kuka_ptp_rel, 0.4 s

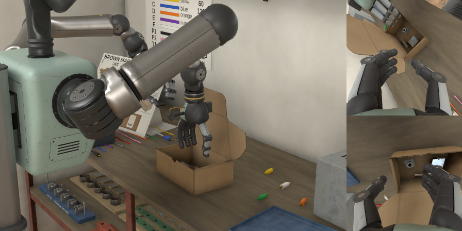R joints 123 16 -119 107 -63 21 93, 504 -61 991, 5 0 -100, 9 100 0, 81, tips 0 -50 145, 23 49 147, 0 49 147, -23 49 147. L joints 116 59 -110 102 -53 39 90, 553 188 1079, 5 -67 -74, -52 62 -59, 31, tips 0 25 145, 23 -23 147, 0 -24 147, -23 -23 146. Torso joints 713. Base. Camera -498 -1326 1591, 56 77 -30, 81 -59 -1

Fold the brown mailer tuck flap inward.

R: PTP_REL {A1 -0.02, A2 0.04, A3 -0.06, A4 -0.06, A5 0.00, A6 -0.01, A7 -0.11}
R: GRIP(116.5)
R: SET_thumb({thumb_x 0.0, thumb_y -13.6, thumb_z -0.2})
R: SET_index({index_x 0.0, index_y 13.7, index_z -0.2})
R: SET_middle({middle_x 0.0, middle_y 13.7, middle_z -0.7})
R: SET_ring({ring_x 0.0, ring_y 13.7, ring_z -0.7})
L: PTP_REL {A1 -14.97, A2 5.70, A3 9.60, A4 -2.32, A5 20.13, A6 1.98, A7 22.51}
L: GRIP(30.8)
